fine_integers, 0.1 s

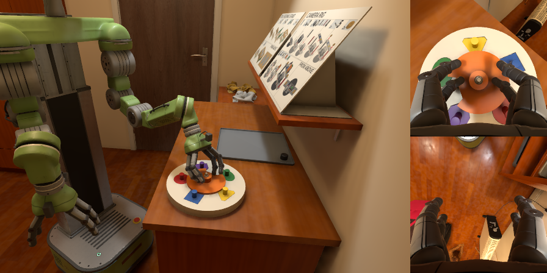R 417 -322 26, 0 0 -100, 70 71 0, 126, tips 18 -74 147, 18 74 147, -18 74 147, -18 -74 147. L 637 60 65, 56 -20 -81, -34 -94 0, 64, tips 18 40 147, 18 -40 147, -18 -36 145, -18 35 146. Base. Camera 946 -510 551, -44 77 -46, 86 51 3
41653,-32229,2577,11908,29051,9,12610,1842,-7384,14667,1842,7365,14673,-1842,7366,14673,-1842,-7366,14673,63708,5952,6468,28420,-5011,9322,6383,1842,4000,14678,1842,-3983,14690,-1842,-3583,14549,-1842,3492,14578,0,0,0

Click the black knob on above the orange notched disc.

41673,-32248,2563,11908,29052,11,12610,1842,-7381,14668,1842,7362,14674,-1842,7362,14674,-1842,-7362,14675,63751,5992,6714,28425,-5014,9312,6246,1842,3714,14680,1842,-3720,14690,-1842,-3585,14668,-1842,3535,14695,-1,2,1
